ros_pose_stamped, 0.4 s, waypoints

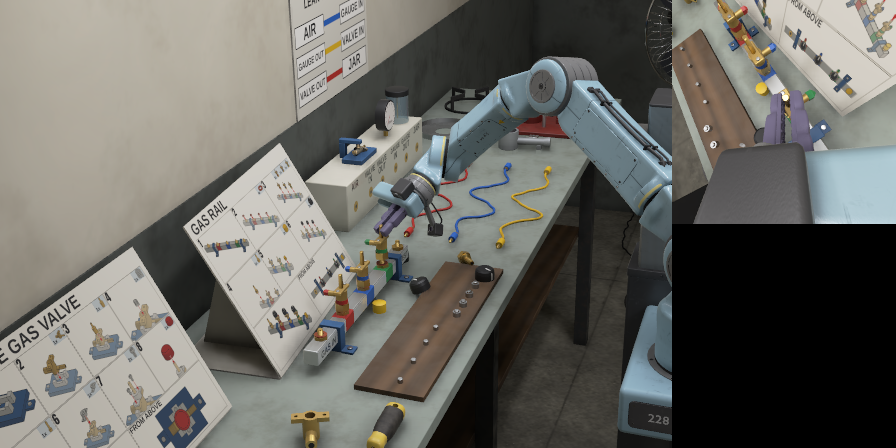R -122 -599 124, 78 -38 -50, -44 -90 1, 7. Base. Camera 1588 69 925, -84 -38 -39, -39 92 -5
pose: {position: {x: -0.1218, y: -0.5992, z: 0.1244}, orientation: {x: 0.844, y: -0.194, z: 0.486, w: 0.116}}
gripper: {position: 0.0065}
base: {forward: 0.0000, left: 0.0000, turn_left: 0.000}

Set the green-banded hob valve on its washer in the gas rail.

pose: {position: {x: -0.1221, y: -0.5990, z: 0.1172}, orientation: {x: 0.844, y: -0.194, z: 0.486, w: 0.116}}
gripper: {position: 0.0009}
base: {forward: -0.0002, left: 0.0000, turn_left: 0.000}
